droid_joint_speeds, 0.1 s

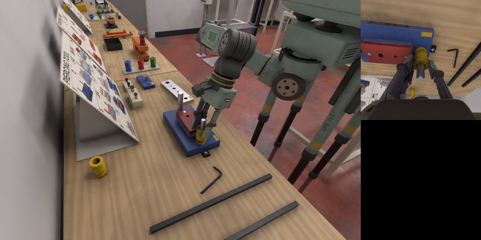R joints 62 104 -64 130 -78 93 65, 619 41 86, 29 2 -96, -10 100 -1, 34. Torso joints 585. Base. Camera 870 406 477, -33 -69 -64, -91 41 3

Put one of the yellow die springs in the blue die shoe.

[0.00, 0.00, 0.00, 0.00, 0.00, 0.00, 0.00, 0.59, 0.000, 0.000, 0.000, 0.00]
